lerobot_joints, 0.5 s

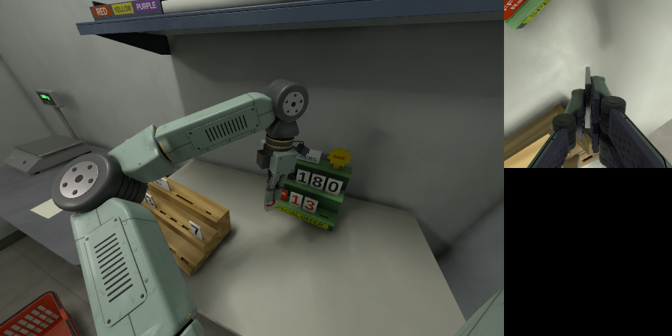R joints -22 110 62 112 60 109 -5, 523 -236 1033, 1 4 -100, -100 7 0, 4. Torso joints 605. Base. Camera 236 -38 1353, 75 -36 -56, -43 -90 0
{"j1.pos": -21.9, "j2.pos": 110.0, "j3.pos": 62.4, "j4.pos": 111.8, "j5.pos": 60.0, "j6.pos": 108.5, "j7.pos": -5.2, "grip.pos": 3, "t1.pos": 605.4, "forward.pos": 0.0, "left.pos": 0.0, "turn_left.pos": 0.0}

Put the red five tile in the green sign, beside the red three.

{"j1.pos": -0.4, "j2.pos": 109.9, "j3.pos": 68.6, "j4.pos": 105.2, "j5.pos": 65.7, "j6.pos": 106.5, "j7.pos": 24.1, "grip.pos": 0, "t1.pos": 605.6, "forward.pos": 0.0, "left.pos": 0.1, "turn_left.pos": 0.0}
